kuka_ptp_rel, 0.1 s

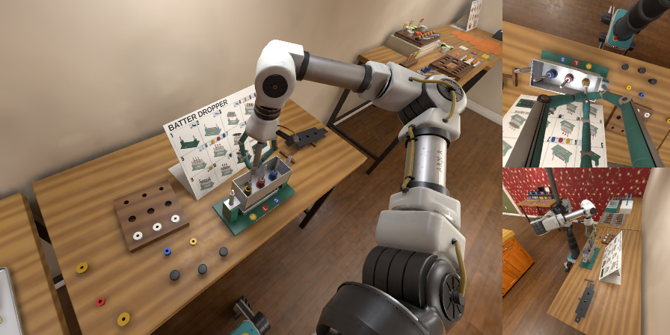R joints 125 61 -112 111 -73 92 151, 432 -247 1107, 0 1 -100, 26 97 1, 3, tips 0 -7 199, 7 4 199, -8 5 199. Torso joints 382. Base. Camera 159 73 1627, 41 -48 -78, -63 -77 13

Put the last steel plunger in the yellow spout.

PTP_REL {A1 -0.16, A2 0.86, A3 0.07, A4 0.72, A5 -0.49, A6 -0.72, A7 -0.05}
GRIP(0.0)
